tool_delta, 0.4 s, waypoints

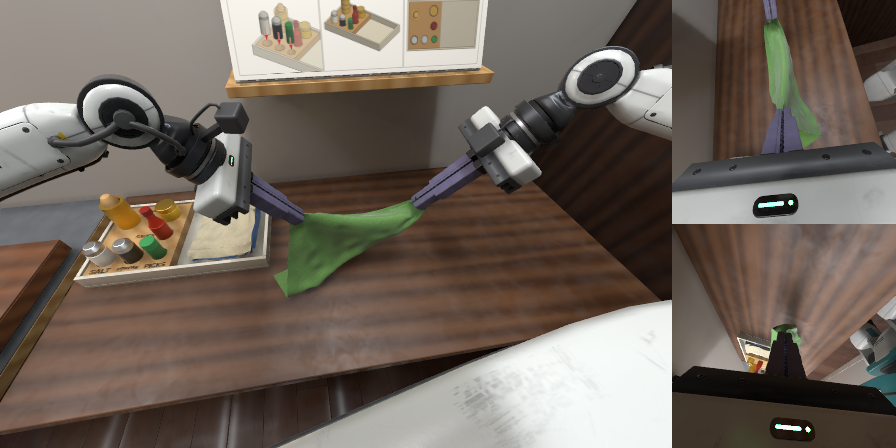R 162 317 337, -59 81 5, 15 17 -97, 2. L -75 320 301, 54 82 22, 15 16 -98, 3. Base. Head -19 49. Camera 1303, 0 75 66, 100 0 0

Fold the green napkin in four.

R474514461503494497498 L526514461503506502498 B500500500 E501500
